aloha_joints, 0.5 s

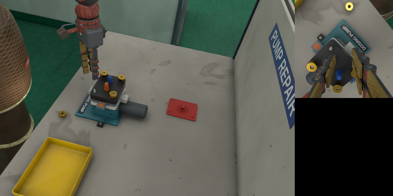R joints 22 13 34 105 -1 29 -49, 473 -183 194, -1 0 -100, -46 89 0, 34. Torso joints 361. Camera 525 -852 737, 16 69 -71, 99 -13 10
[0.390, 0.221, 0.587, 1.828, -0.011, 0.508, -0.853, 0.26, 0.361]

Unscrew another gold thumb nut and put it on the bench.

[0.278, 0.387, 0.526, 1.617, -0.001, 0.609, -0.375, 0.26, 0.361]
